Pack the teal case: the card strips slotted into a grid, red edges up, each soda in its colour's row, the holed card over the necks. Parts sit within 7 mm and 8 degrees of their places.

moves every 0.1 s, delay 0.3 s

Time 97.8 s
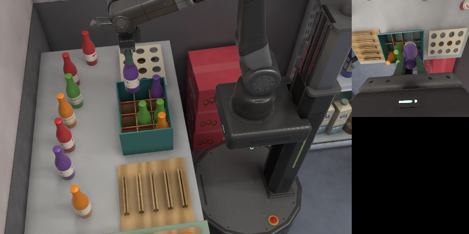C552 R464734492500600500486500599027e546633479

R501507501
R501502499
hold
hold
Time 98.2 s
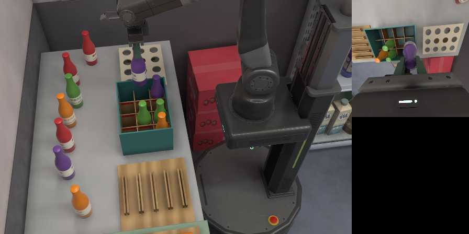C552 R467740499500600500486500599027e544633480

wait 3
R501498499
hold
R501499499
hold
hold
R501509500500501501500
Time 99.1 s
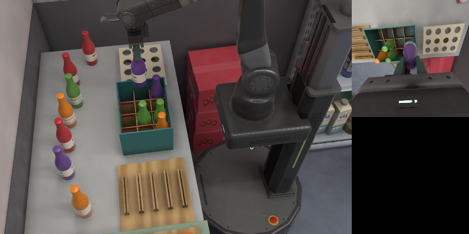C552 R467740499500600500486500599027e544633480

R502520501
R502528501
R501531500
R501529499
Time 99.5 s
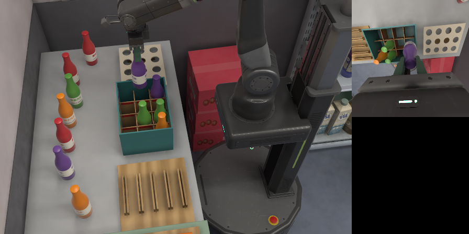C552 R468745499500600500486500599027e542634480

R501527499
R501529500
R501532500
R501530500
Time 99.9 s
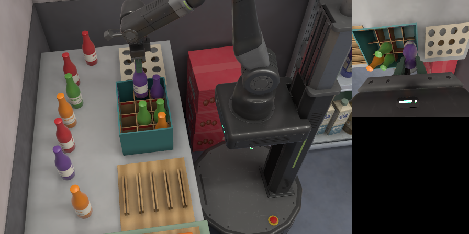C552 R468758499500600500487500599027e533637481

R501526500
R501520500
R501515500500500500519
R501507499
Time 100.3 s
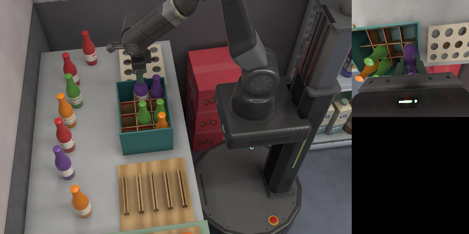C552 R467772499500600500486500599027e523641481

hold
hold
hold
R501499500
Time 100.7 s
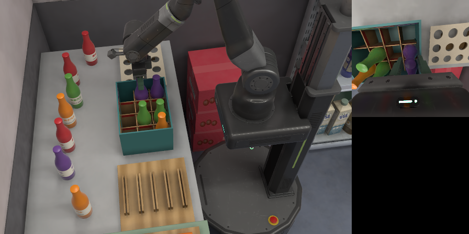C552 R468776499500600500486500599046e519642481

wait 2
R501488500
R500475500
R496462501
R488458501
R473466502
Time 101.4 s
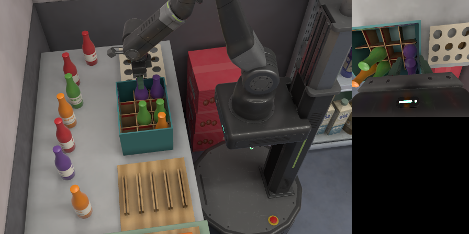C552 R467771499500600500486500599046e524640481

R459480503
R450493504
R448501504
R449504504
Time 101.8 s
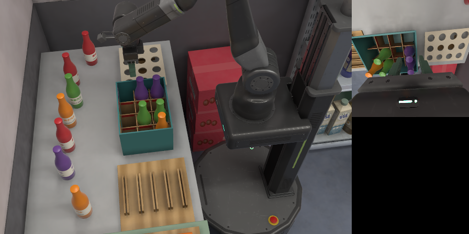C552 R456757500500600500486500599046e526640481

R449504504
R449503504
R449503504
R450503504
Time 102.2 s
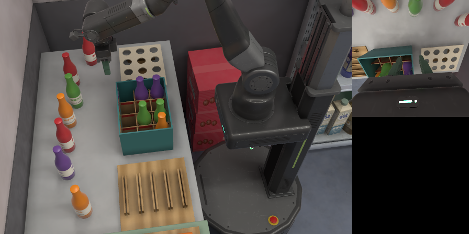C552 R434758502500600500486500599046e509649482

R451504503
R457507503
R466510502
R481512501
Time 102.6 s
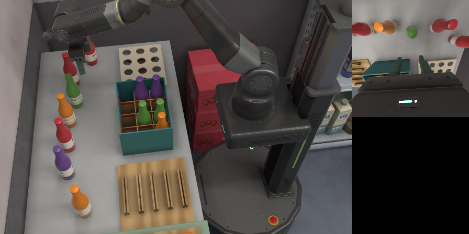C552 R411760504500600500487500599046e493662483

R493513500
R499508500
hold
hold
